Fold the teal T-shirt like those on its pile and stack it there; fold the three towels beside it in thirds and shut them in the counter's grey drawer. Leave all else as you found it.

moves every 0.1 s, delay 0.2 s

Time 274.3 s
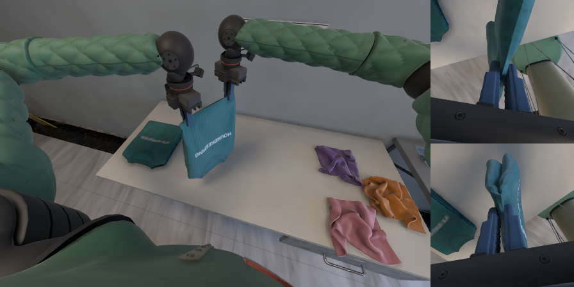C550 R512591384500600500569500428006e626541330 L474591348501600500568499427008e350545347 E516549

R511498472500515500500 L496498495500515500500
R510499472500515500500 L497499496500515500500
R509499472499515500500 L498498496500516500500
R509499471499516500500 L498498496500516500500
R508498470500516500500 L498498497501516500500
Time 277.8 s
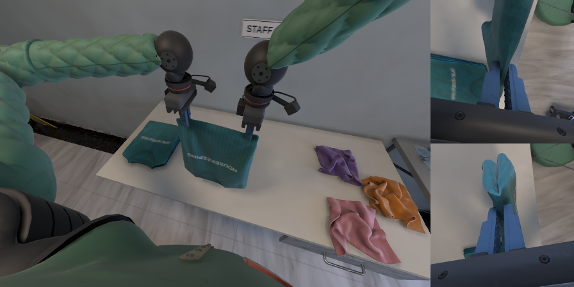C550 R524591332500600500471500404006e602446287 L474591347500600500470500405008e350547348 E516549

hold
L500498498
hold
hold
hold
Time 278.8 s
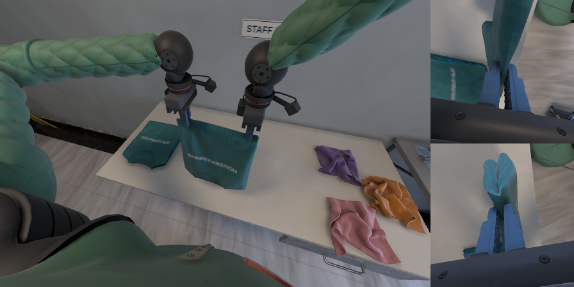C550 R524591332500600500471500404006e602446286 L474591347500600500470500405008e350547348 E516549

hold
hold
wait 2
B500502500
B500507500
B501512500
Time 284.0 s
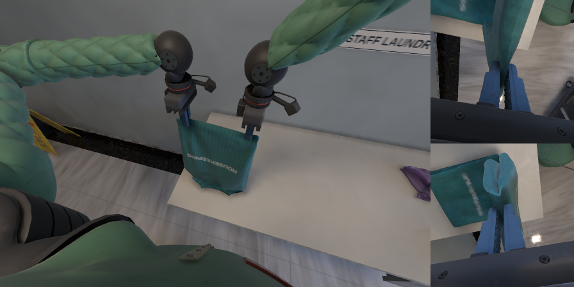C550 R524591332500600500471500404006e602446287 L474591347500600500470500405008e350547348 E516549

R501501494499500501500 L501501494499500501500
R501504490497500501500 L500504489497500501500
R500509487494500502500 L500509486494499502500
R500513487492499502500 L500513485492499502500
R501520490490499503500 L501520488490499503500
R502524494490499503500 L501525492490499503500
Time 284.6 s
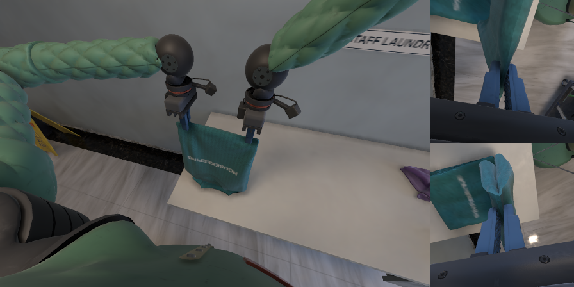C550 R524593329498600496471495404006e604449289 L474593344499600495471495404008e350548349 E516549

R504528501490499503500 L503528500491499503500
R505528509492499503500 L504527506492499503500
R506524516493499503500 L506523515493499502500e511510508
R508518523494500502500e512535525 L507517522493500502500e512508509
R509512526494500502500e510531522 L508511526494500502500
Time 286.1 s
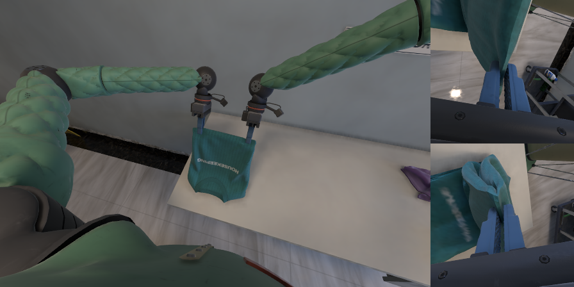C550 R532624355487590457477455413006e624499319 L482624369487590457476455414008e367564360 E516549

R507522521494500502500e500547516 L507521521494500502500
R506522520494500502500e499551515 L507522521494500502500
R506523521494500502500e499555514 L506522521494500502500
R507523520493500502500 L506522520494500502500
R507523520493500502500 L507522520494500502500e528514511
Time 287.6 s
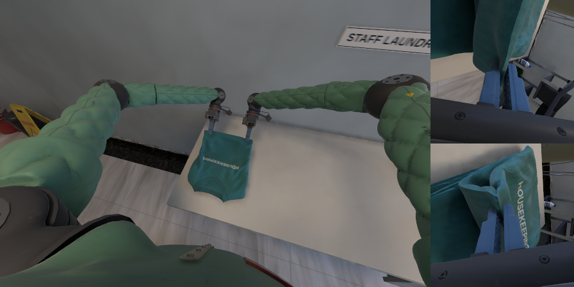C550 R541662388479567429483426435006e615560335 L490662401479567428483425436008e402581373 E516549

R504519510495500501500 L504519511496500501500e541509507
R503517508496500501500 L503516509496501501500e540512505
R502513506497500501500 L502512506497501501500e533514502
R502510504498500501500 L502509503498500501500
L501504501
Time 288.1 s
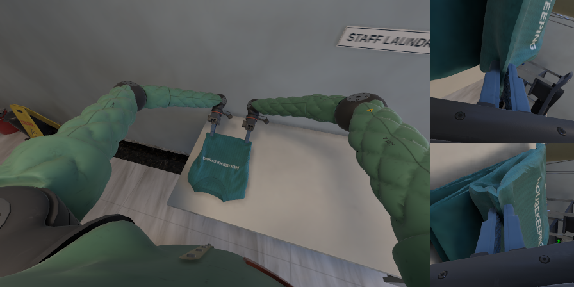C550 R542674394477559423485419443006e604575337 L492674408478559422484419443008e416585376 E516549

hold
hold
R501499498
hold
hold
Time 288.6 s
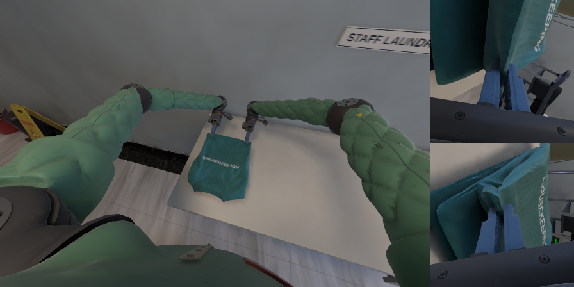C550 R543676396476557422486418444006e601578338 L492677409477557421485418445008e419587376 E516549

R502499500 L501499500
R502500500 L501499501
L501499500
hold
hold
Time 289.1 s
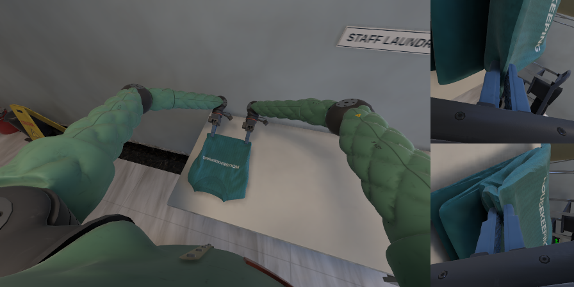C550 R543677396476557422486418444006e601579338 L493677410477557421485418445008e420587376 E516549

hold
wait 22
R501499500 L501499500
R502499502 L502499503
R503500504 L503500506
R503501506 L503501508
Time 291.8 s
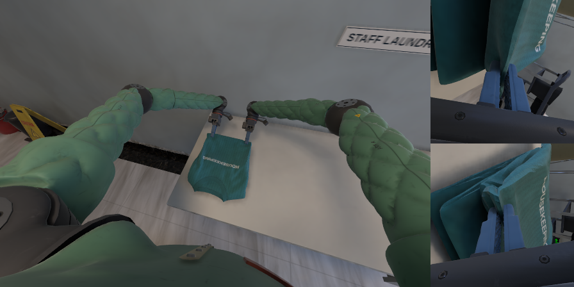C550 R543677397476557422486418444006e600579338 L493677410477557421485418445008e420587376 E516549

R503502508 L504502508
R503502509 L504502509
R504502507 L503501509
R504502506 L503501509
R503500504 L503500506
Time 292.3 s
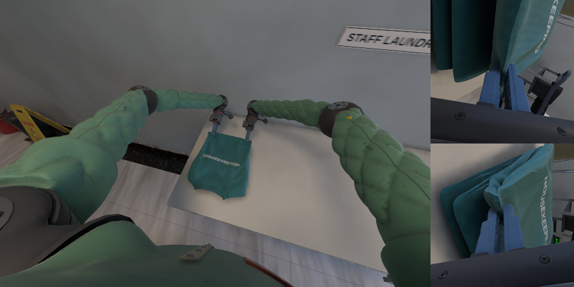C550 R544678401476557422486418444006e596582339 L494678415477557421485418445008e426589376 E516549

R502499503 L503500504
hold
L501498500
hold
R501499498
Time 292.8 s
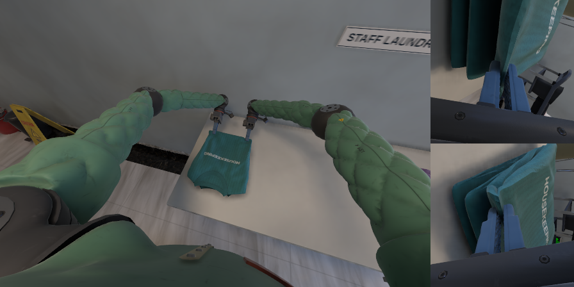C550 R545679404476557422486418444006e592585339 L495679418477557421485418445008e430591376 E516549

hold
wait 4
R502498500501500499525 L501498501502500500523
R502498502503500499527 L501498503504500499525
R503498505506500498500 L502498506505500498500e517500501
R504497508507500498500 L503497508506500498500
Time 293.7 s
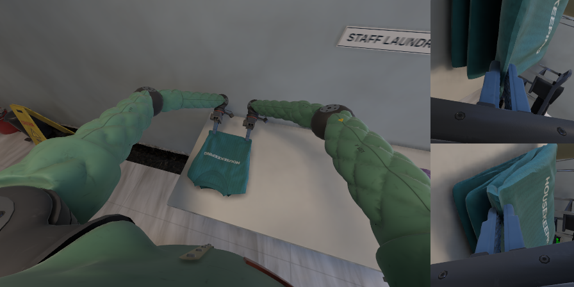C550 R545679404476558422486418444006e592585339 L495679419477558422485419444014e430590376 E516549

R506495515509500497500 L506495514509500498500
R507494518509499497500e474504506 L507494519510500498500
R507492519511499497500e480499505 L507492520511500497500
R506490517512500497503e489495503 L505490517512500496504
R505486509514500496500e507488500 L502486509514500496500
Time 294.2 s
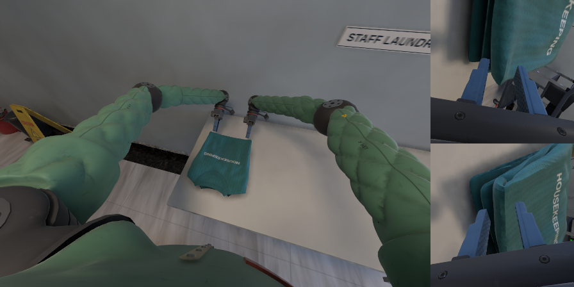C550 R547678411479568430483427434033e592580340 L497678425480568430482427434033e430586377 E516549

R504482501515500496500e521486497 L501481502515500496504
R504474498516500496500 L500474499516500496500
R505470497516500496503 L499470498516500495500
R505467497516500495500 L499467499516500495500e476479499
R506467497516500495500 L498467500515500495500e480479499
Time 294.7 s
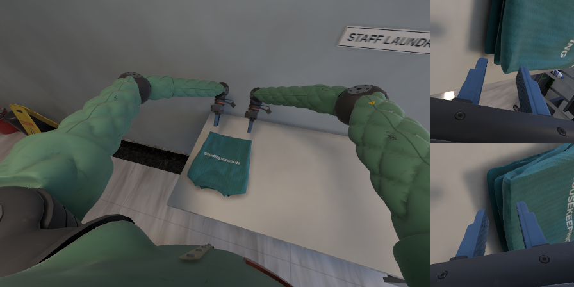C550 R550671415484584448479446419036e605566338 L499671430485584449478446419038e419576378 E516549

R508468497516499496500 L499469500515499496500
R510471495514497497500 L498471499514497496504
R510474491510492499500 L498473496510494498500
R511474489507487500504e511485493 L496474493507490499506
R513475484506484501500e513483491 L495475489506488500500
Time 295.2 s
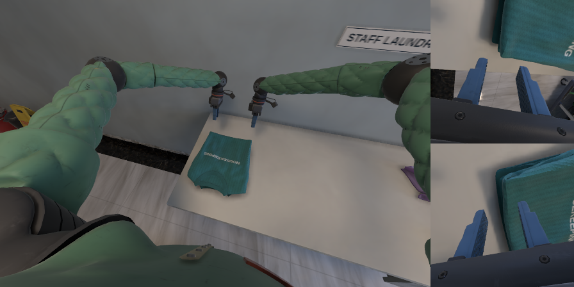C550 R553656415492596474477472407039e620545333 L498655431493596474476473407038e402563376 E516549

R514476479505484501506e517486488 L493476485505487500500
R516476473505484500500e522487484 L492476480505487500500
R517476468505484500500e524485481 L491476477505488500500
R519476464506484501500 L490477473505488501500
R520479462505485501500 L489478471505488501504e481490492
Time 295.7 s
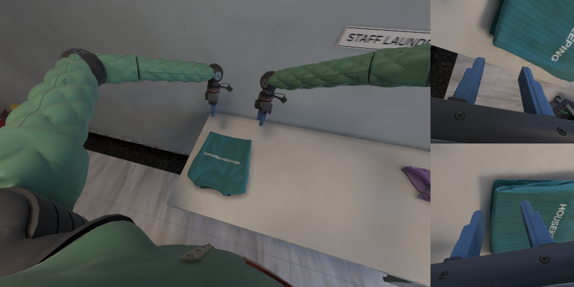C550 R559644406497599483502483401045e631532324 L494644425497599484495484401044e389556372 E516549

R520482462504486500500 L488481470505489500500e480491490
R518483462504487500503 L488483471504490500505e483492491
R517486464504488500500 L489487473504491500500
R516488468503490500504 L491488475503492500500
R515489471503491500500e518495480 L491489477503493500500
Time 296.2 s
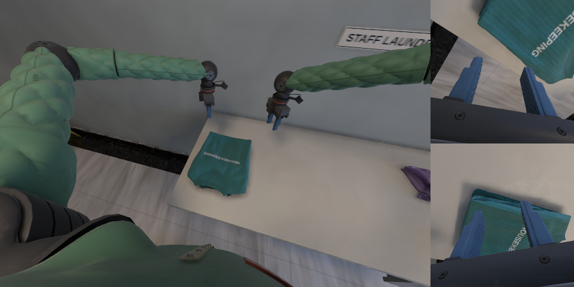C550 R569634388500600493529493404045e648522309 L488634412500600493516493401049e375549366 E516549

R513491473502492501500 L492491479502494501500
R512493476502493500500 L493492482502494501500
R511495479501494500500 L495494484502495500500
R508495483501496500500 L496494487501497500500
R507495486501497500500 L496496489501498500500
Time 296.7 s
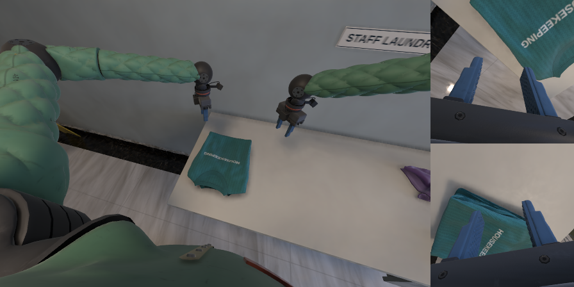C550 R576629374500600498543498410049e659518296 L484629401500600498528498404049e367547361 E516549

L498497493
R502498497500499500500 L500498496500499500500
hold
hold
hold
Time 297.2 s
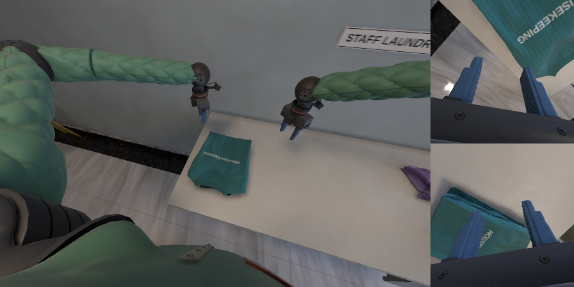C550 R578628370500600500548500412049e662518292 L482628397500600500532500405049e364547360 E516549

B500498500
B500493500
B499488500
B499483500
B499477500
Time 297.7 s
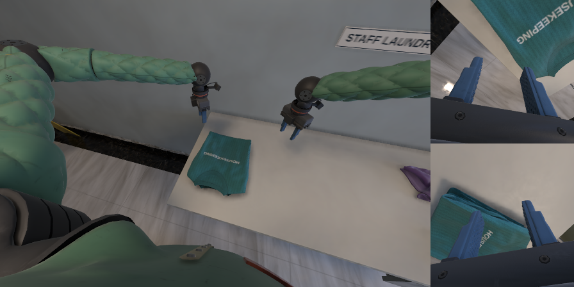C550 R578628369501600499548499412049e663518291 L482628397500600499532499405049e365547359 E516549

B499472500
B498468500
B498463500
B497458501
B497454500
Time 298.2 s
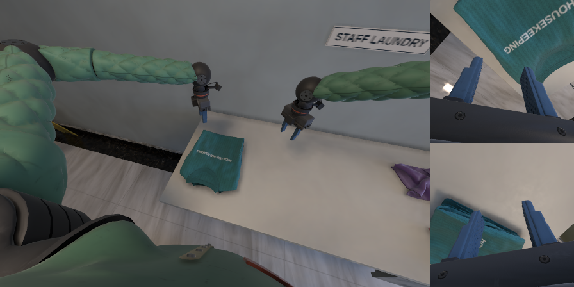C550 R579628369500600500548499412049e663518291 L483628397500600500532500405049e365547359 E516549

B497450500
B497446500
B497443500
B497440500
B497437500
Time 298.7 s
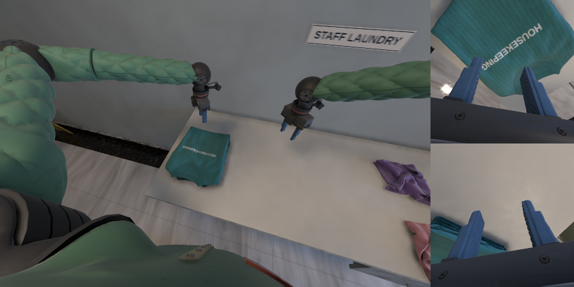C550 R579628369500600500548499412049e663518291 L483628397500600500532500405049e365547360 E516549

B496434500
B496432500
B496432500
B496431500
B496429500
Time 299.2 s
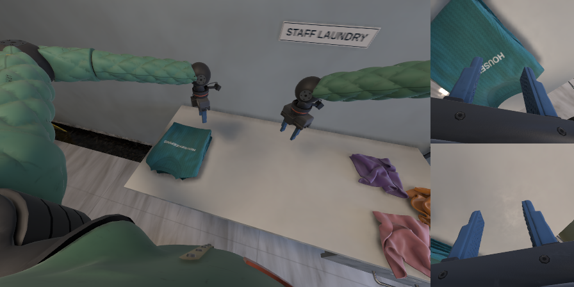C550 R578628369500600499548499412049e663518291 L482628397500600499532500405049e364547359 E516549

B496429500
B496429500
B496431500
B496432500
B496434500
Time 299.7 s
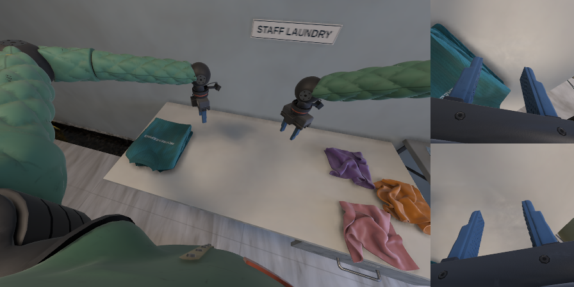C550 R578628369500600500548499412049e662518292 L482628397500600500532500405049e364547359 E516549

B496435500
B497438500
B497439500
B497443500
B497447500
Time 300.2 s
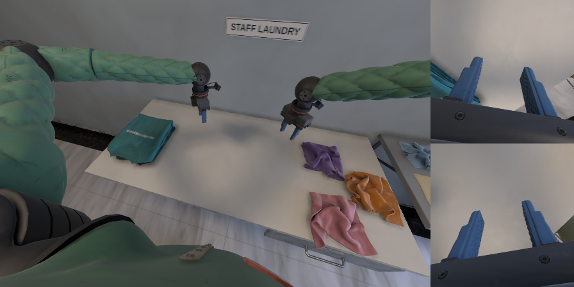C550 R578628369500600500548500412049e662518292 L482628397500600500532500405049e364547360 E516549

B497449500
B497453500
B498457501
B498463500
L499499500 B498467500
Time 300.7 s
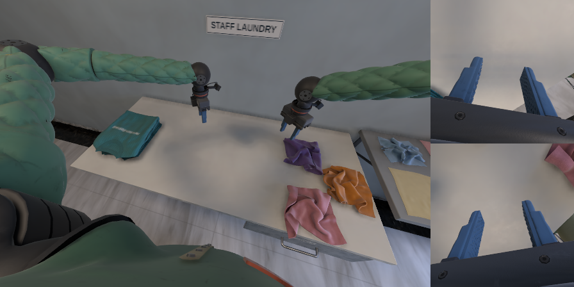C550 R578628369500600500548500412049e662518292 L482628397500600500532500405049e364547359 E516549

B498472500
B499478500
B499482500
B499487500
B500493500
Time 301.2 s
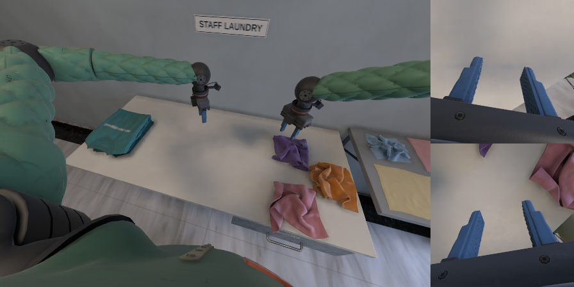C550 R578628370500600500548500412049e661518292 L482628398500600500532500405049e363547360 E516549

hold
hold
hold
hold
hold
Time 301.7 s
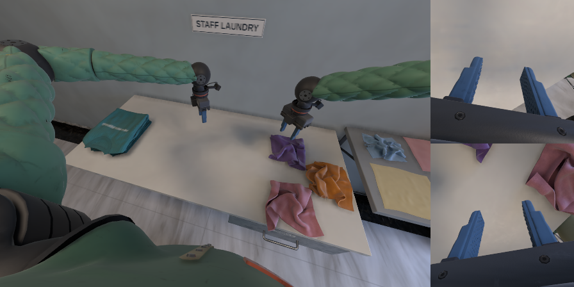C550 R578628369500600500548500412049e662518292 L482628398500600500532500405049e364547360 E516549

hold
E499501
E485506
E461516
E439525
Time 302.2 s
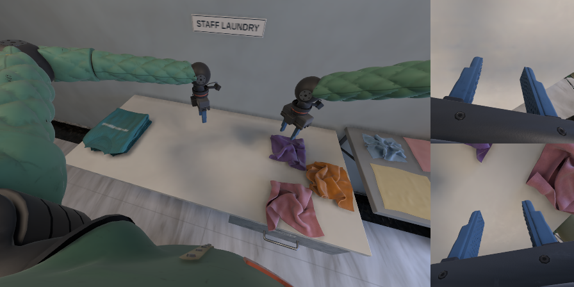C550 R578628369500600500548499412049e662518292 L482628397500600500532500405049e364547359 E516549

E434528
E451521
hold
hold
hold
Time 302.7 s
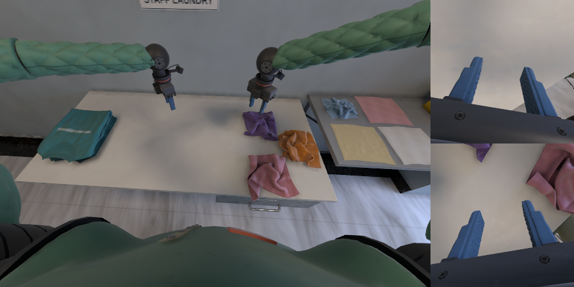C556 R541626386500600500568499427049e642516331 L442626390500600500554500416049e336545324 E502555

hold
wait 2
R505500494500498500500 L508500494500498500500
R510502489500496500500 L516502489500496500500
R517505482500493500500 L526504482500494500500
R521507478500491500500e520517489 L532506478500493500500
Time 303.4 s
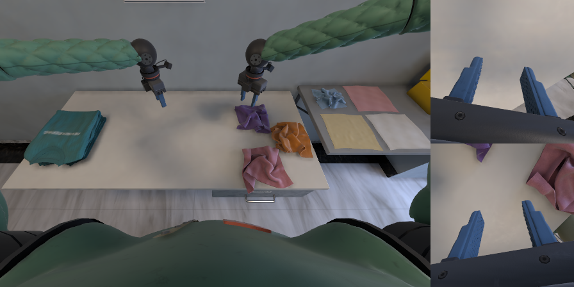C557 R536626387501600500571499430049e639515337 L436626387500600499558499418049e333545318 E500556

R524508474500489500500e529528484 L538508474500491500500
R527509471500488500500e529525481 L543509471500490500500
R528510470500487500500e524515481 L544509471500490500500
R526509470500487500500e523513480 L543509470500490500500
R525510470500487500500e528523476 L542509471500490500500
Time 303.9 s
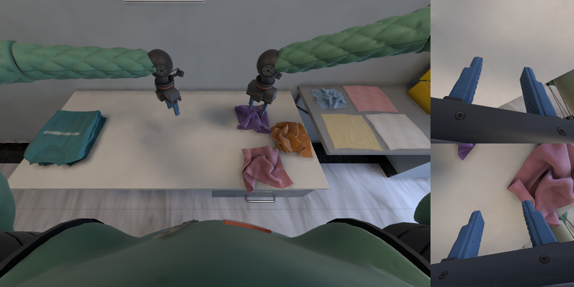C557 R546630376501600500582499443049e651523328 L453630376500600500569500427049e340547326 E500556

R526510470500488500500e529527473 L542510470500490500500
R527510470500488500500e525520473 L543509471500490500500
R526509470500488500500e523513473 L543509471500490500500
R526509469500487500500e524523469 L543510470500489500500
R526509469499487500500e524525467 L542510470500489499500
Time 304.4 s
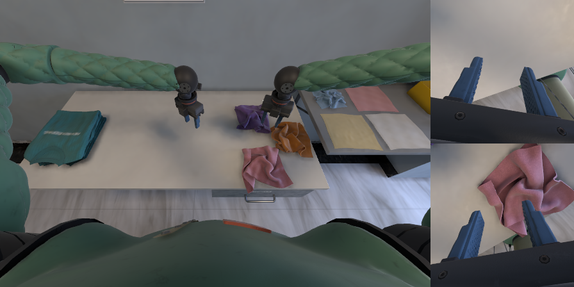C557 R560635362500600500593500463049e666532313 L475635362500600500581500441049e354551340 E500556

R526510470499487500500 L542510470500490499500
R525509471500487500500 L541509471500490499500e544514523
R524509470500487500500e520519463 L542510470500490500500e546516523
R525509470500488499500e519522459 L542509470500489500500e548520520
R526509470500488499500e517514461 L542508470500490500500e547520518
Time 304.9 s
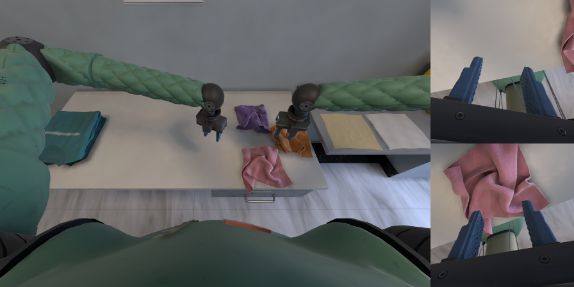C557 R573641347500600500599500485049e678541294 L496640348500600500590500457049e373558353 E500556

R525510470500488500500 L541510471500490499500e548521515
R522508473500488500500 L537509473500491499500e546519512
R520507476500489500500 L533508476500491499500
R516506480500492499500 L526506480500493500500
R511503485500495499500e505510477 L519503486500495500500
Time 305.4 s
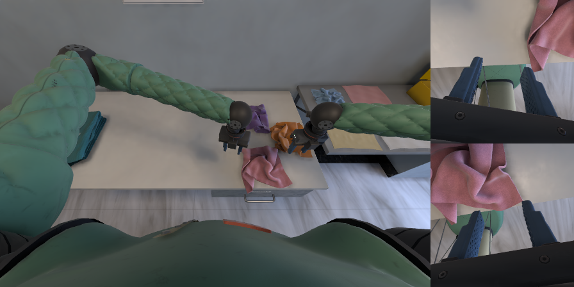C557 R586646333499600500600501507049e687549272 L517646334500600500597500474049e397567362 E500556

R505501492500497500500 L509501492
L502500497
hold
hold
hold
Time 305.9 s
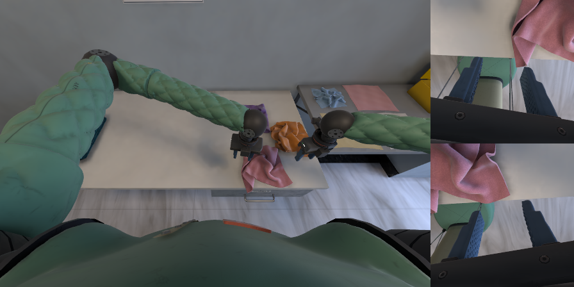C557 R591648327499600500599501516049e690552261 L526647328499600500598500481049e407571364 E500556

hold
R499498498
L499499498
hold
hold
